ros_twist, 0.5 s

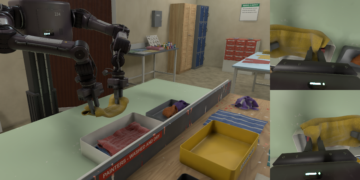R 547 -78 173, 10 12 -99, 1 99 12, 17. L 546 80 172, 10 -12 -99, 0 99 -12, 16. Base. Camera 1239 -644 562, -60 74 -31, 78 63 0

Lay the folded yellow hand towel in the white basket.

right_twist: {linear: {x: 0.141, y: 0.000, z: -0.005}, angular: {x: 0.00, y: 0.00, z: 0.00}}
right_gripper: {position: 0.011}
left_twist: {linear: {x: 0.143, y: 0.000, z: -0.003}, angular: {x: 0.00, y: 0.00, z: 0.00}}
left_gripper: {position: 0.011}
cmd_vel: {linear: {x: 0.000, y: 0.000}, angular: {z: 0.000}}
